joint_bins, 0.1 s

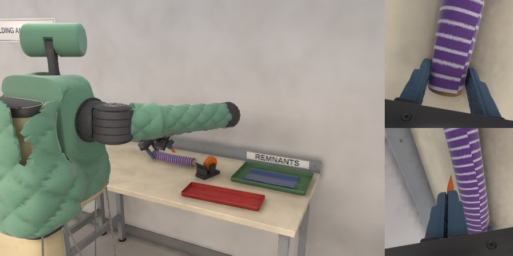R joints 85 24 -108 104 -152 72 9, 842 35 112, 75 1 -66, -66 -1 -75, 2. L joints 86 42 -113 93 77 -36 -35, 881 170 31, 35 -34 -87, -93 -1 -37, 44. Torso joints 727. Base. Camera -793 -1036 799, 84 47 -28, 49 -87 -1

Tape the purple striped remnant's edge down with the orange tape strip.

126 128 128 127 126 127 129 7 128 128 128 128 128 128 128 95 128 128 128 128
